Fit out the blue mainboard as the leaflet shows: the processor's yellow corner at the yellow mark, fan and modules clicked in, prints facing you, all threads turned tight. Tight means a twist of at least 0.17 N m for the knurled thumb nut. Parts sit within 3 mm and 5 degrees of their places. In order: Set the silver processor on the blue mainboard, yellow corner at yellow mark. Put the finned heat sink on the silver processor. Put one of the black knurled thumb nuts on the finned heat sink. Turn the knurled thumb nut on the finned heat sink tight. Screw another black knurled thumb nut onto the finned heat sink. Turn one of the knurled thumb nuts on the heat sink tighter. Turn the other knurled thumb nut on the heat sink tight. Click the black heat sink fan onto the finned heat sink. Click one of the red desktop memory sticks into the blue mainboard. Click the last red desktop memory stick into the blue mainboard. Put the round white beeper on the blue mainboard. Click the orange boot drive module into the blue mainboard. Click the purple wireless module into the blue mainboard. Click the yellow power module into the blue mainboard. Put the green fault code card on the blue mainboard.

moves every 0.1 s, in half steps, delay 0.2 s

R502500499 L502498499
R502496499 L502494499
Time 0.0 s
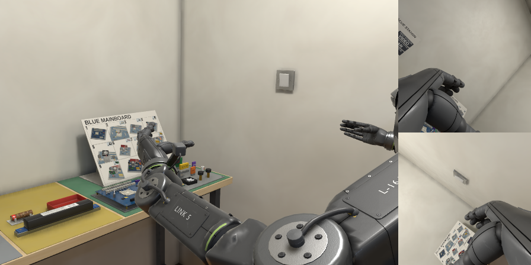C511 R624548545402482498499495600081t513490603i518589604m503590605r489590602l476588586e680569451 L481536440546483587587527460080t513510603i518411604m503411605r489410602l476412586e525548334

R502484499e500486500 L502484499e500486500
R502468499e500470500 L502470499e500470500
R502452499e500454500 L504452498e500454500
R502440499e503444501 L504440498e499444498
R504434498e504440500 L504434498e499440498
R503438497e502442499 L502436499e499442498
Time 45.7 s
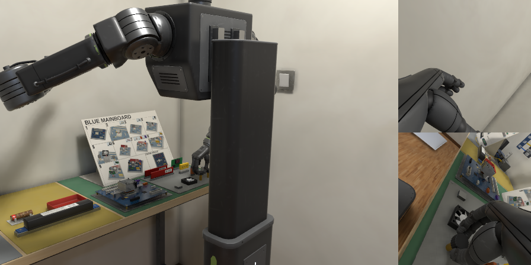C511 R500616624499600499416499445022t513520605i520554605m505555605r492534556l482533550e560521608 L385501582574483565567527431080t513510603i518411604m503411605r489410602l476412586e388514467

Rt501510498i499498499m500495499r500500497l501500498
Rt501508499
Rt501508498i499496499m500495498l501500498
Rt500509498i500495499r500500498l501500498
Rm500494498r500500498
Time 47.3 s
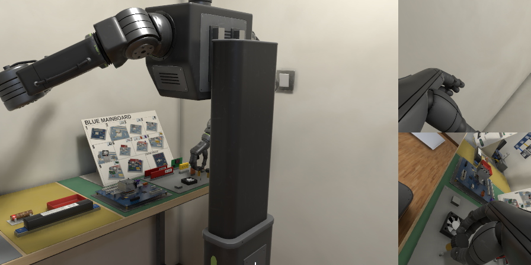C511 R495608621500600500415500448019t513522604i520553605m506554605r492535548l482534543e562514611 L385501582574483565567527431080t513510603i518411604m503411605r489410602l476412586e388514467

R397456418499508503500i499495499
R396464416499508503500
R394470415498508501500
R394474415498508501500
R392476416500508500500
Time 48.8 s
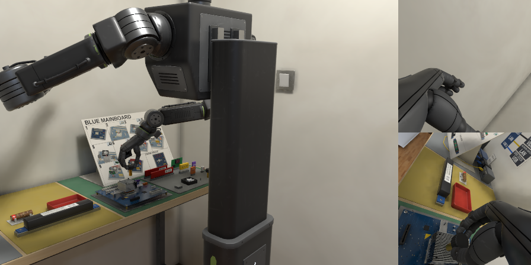C511 R428596571500600500407500464019t513523604i520553605m506554605r491536547l482535542e518540600 L384501582574483565567527431080t513510603i518411604m503411605r489410602l476412586e388514467

R477540477501504502500
hold
R501510497
hold
hold
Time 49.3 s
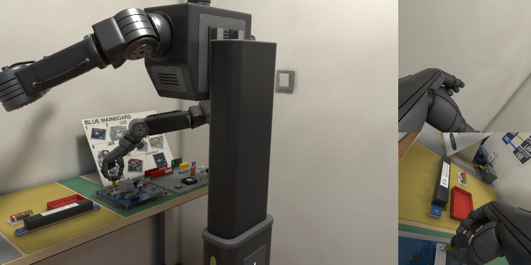C511 R419603563500600500406500467019t514522604i520553605m505554605r491536547l482535542e511543594 L384501582574483565567527431080t513510603i518411604m503411605r489410602l476412586e388514467

hold
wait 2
R504498500
hold
R504500500
R504500500
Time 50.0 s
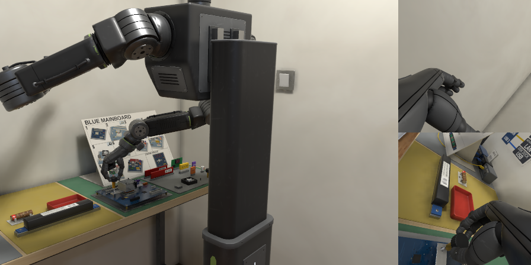C511 R419604564499600500406499467019t514522604i520553605m505554605r491536547l482535542e511543594 L384501582574483565567527431080t513510603i518411604m503411605r489410602l476412586e388514467

Rt500513496
hold
hold
hold
R502500495502500499500
R502504495
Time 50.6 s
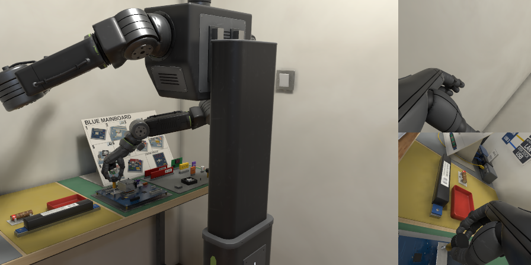C511 R420604564499600500406499467019t513522604i520553605m505554605r491536547l482535542e511543594 L384501582574483565567527431080t513510603i518411604m503411605r489410602l476412586e388514467

R502506495
R503508497
R502510499
R502510499
R502510499
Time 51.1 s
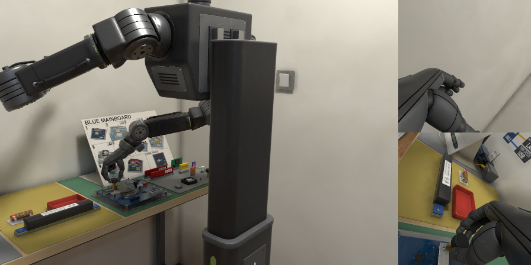C511 R420605563500600501406500467019t513522604i520553605m505554605r491536547l482535542e511544593 L384501582574483565567527431080t513510603i518411604m503411605r489410602l476412586e388514467

R504510498
R504510498
R502508499
R502504499
hold
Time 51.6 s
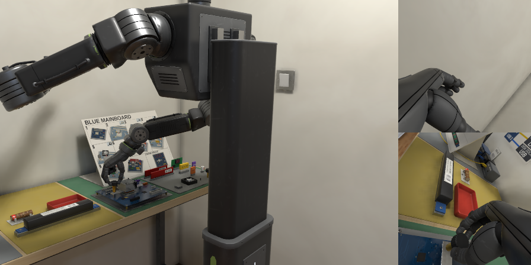C511 R420608563500600501406500467019t513523604i520553605m505554605r491536547l482535542e510544592 L384501582574483565567527431080t513510603i518411604m503411605r489410602l476412586e388514467

hold
R502500499499538498500
R502500499499578498500
R502498499500610500500
R503498501501622502500
R503500501503624501500
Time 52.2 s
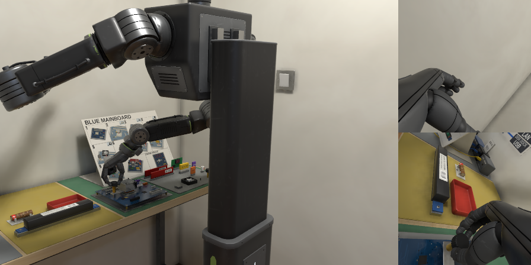C511 R420608563501600500400501491019t512522604i520552605m505554605r491536547l482535542e514550583 L384501582574483565567527431080t513510603i518411604m503411605r489410602l476412586e388514467

R504500500502618499500t502510498i499496499m500494498e479526372
R504498500502586499500t501503500i500499500m500498500
Rt500499500i500501500m500501500
R504500500503518501500t500498500i500501500
R504500500t500498500i500502500m500501500
